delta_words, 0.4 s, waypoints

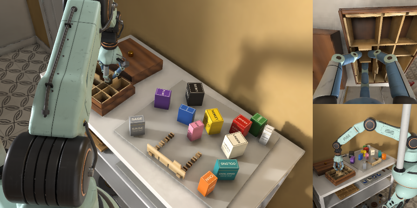R -149 765 912, -5 100 1, -95 -5 -30, 19, tips 0 -17 146, 15 8 147, -15 9 146. Base. Camera 824, 4 71 71, 100 -5 0

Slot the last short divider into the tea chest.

R right 17 up 47 near 29 cw 14 open 1t500500500i500500500m500500500
